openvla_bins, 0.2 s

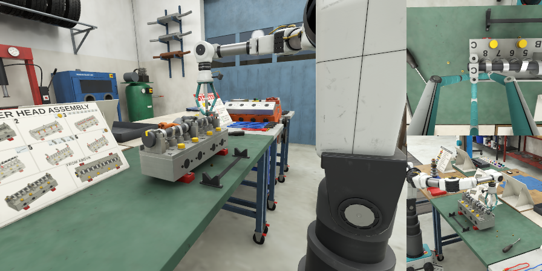R 18 -112 985, 5 97 23, -86 16 -48, 16, tips 0 -15 198, 13 7 199, -12 7 198. Base. Camera 1083, -4 -97 -23

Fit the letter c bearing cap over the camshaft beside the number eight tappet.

128 132 129 128 128 128 1 128 128 128 128 128 128 128 128 128 128 128 128
